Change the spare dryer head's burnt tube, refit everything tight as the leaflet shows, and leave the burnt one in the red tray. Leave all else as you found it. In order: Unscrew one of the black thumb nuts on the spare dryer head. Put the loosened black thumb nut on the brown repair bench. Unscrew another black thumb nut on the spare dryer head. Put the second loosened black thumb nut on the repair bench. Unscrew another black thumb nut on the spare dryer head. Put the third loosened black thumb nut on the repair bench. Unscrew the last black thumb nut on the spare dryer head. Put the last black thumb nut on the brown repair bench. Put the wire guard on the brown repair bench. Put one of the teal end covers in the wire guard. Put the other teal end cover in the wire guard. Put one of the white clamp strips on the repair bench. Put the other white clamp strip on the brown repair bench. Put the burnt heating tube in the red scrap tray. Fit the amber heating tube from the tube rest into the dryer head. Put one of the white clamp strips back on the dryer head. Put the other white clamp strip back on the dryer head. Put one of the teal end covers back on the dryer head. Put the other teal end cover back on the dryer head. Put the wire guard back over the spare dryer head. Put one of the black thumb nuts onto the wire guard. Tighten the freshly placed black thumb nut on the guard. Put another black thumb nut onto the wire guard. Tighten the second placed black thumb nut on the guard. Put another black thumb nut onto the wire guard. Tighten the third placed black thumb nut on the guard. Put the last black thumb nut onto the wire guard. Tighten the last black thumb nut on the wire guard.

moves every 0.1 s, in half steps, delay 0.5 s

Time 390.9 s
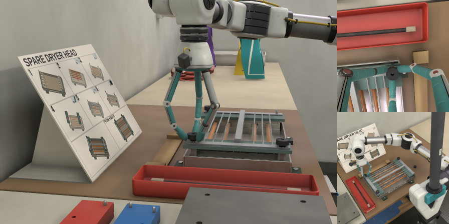C511 R514560489500600500450500587021t500482699i515508698m486508699e559499566

R500498496500658500500
R498498496500658500500
R498498496500656500500
R498498496500656500500
R498496496500656500500
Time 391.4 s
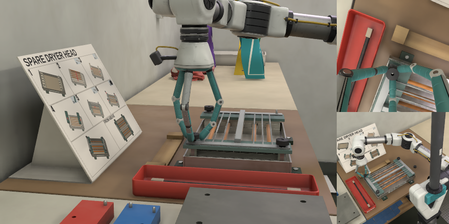C511 R514560489500600499556500583021t500482699i515508698m486508699e559498566

R499496498500656500500
R499496498500658500500
R499496498500658500500
R500496500500656500500
R500496500500656500500
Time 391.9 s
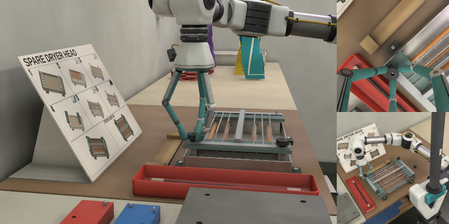C511 R514560489500600499599500486021t500482699i516508698m486508699e559497566

R500496500500656500500
R502496499500648500500i486491495m513487494
R502496499500606500500
R502496499500558500500
hold
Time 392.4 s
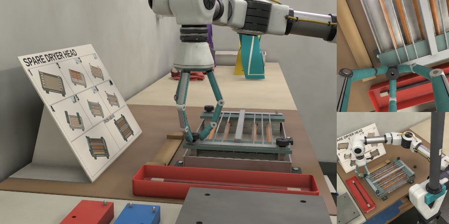C511 R514560489500600499519500402022t500482699i516508698m486508699e559496566

hold
hold
hold
R502496499499494498500t500507498i493495497m506493497
R502496499499482498500t500501500i500500501m500500501
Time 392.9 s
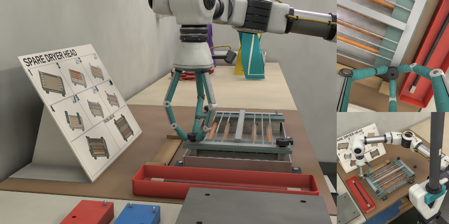C511 R514560489499600500462500407022t500482699i516508699m486508699e559495566

R502496499502452499500t500499500i501500500m499501500
R504496498502418499500t500498500i501500500m499501500
R504498498500386500500t500498499i502500499m498501499
R502500499500364500500t500498500i502500500
R502500499500352500500t500498500i502501500m498501500
R502498499500346500500t500499500
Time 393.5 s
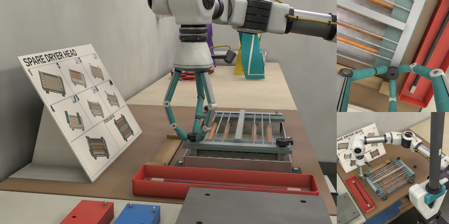C511 R514560489500600499467499405024t500481699i517509699m485508700e559495566

R504498498500346500500m499501500
R502498499500344500500i500501500m498502500
R502498499501344502500t500499500i501501500m498502500
R503498496501344502500t500499501i501501500
R503498496500344500500t500499501i501501500
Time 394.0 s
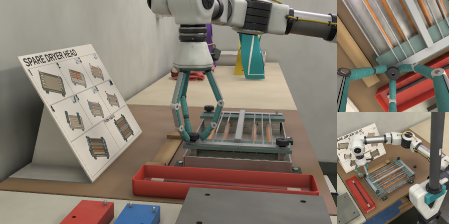C511 R514560489501600500551500414030t500478699i519510699m483509699e559496565

R503498496500344500500m499500500
R502498499500344500500
R502498499500344500500
R502498499500346500500
R502500499500346500500
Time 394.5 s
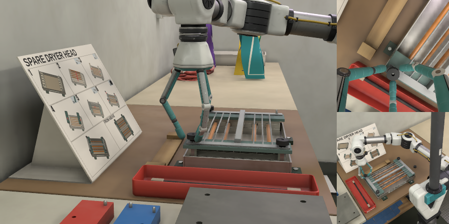C511 R514560489500600500600500508033t500477699i520511699m480512699e559497565

R501500497500344500500
R502498499500344500500
R501498497500344500500
R502498499500344500500
R502498499500344500500
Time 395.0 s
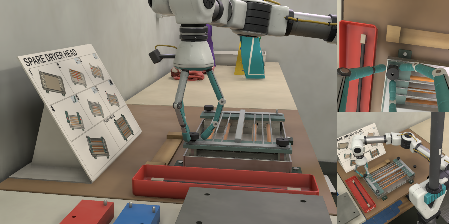C511 R514560489500600500536500593034t500477700i520511699m480511699e559498565

R502498499500344500500
R503498496500344500500
R503498496500346500500
R501498497500346500500
R501498497500352500500
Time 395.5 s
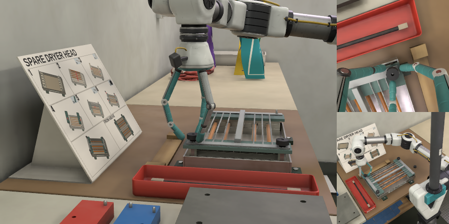C511 R514560489500600500432500573034t500477700i520511699m480511699e559498566

R501498497500394500500
R501498497500442500500
hold
hold
hold
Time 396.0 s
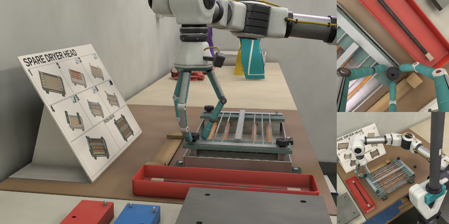C511 R514560489500600500404500471034t500477700i520511699m480511699e559499566

hold
Rt500505500i496498500m504498500
R504498498500506500500
R504498498500512500500t500505500m504498500
R502498499500524500500t500501500i496498500m504498500
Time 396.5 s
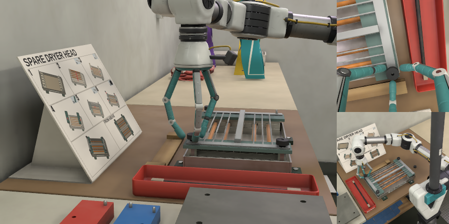C511 R514560489500600499421500439034t500477700i520511699m480511699e559499566

R501498497500548500500m504498500
R501498497502576499500i500501500m500499500
R502500499502608499500t500506498i495498498m504497498
R504500498500632500500t500511497i490495496m509493496
R504498498501646502500t500509497i491495497
R503498496501652502500t500509497i490494497m509491496
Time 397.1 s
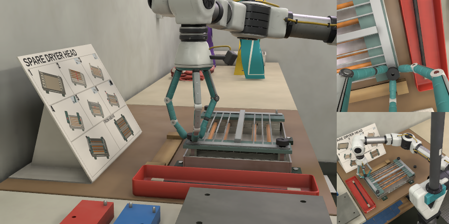C511 R514560489500600499415500447025t500481700i517509699m484509700e559499566

R501498497500654500500t500510497i488493496m511490496
R501498497500656500500t500512497i487492496m512489495
R501498497500656500500t500513496i486491495m515488494
R501498497500656500500t500514495i486490494m515487493
R501498497500656500500
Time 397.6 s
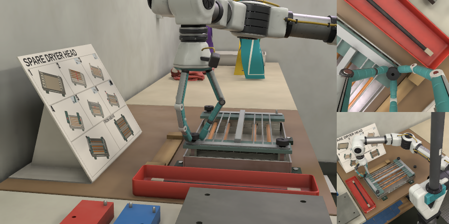C511 R514560489500600500404500527022t500483699i515509699m486510699e559498566

R501498497500656500500
R501498497500656500500t500513496
R501498497500656500500
R501498497500656500500
R501498497500656500500
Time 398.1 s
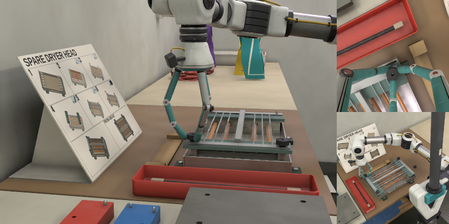C511 R514560489500600500482500598021t500483699i514509699m485510699e559498566

R501498497502656499500
R501498497502656499500
R501498497502656499500
R501498497501656502500
R501498497501656502500
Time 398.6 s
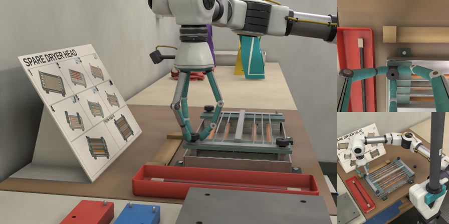C511 R514560489500600500581500559021t500483699i514509699m485510699e559497566

R502496499500656500500
R502498499500656500500i486489494m514486494
R502498499500656500500
R502498499500656500500
R502498499500648500500
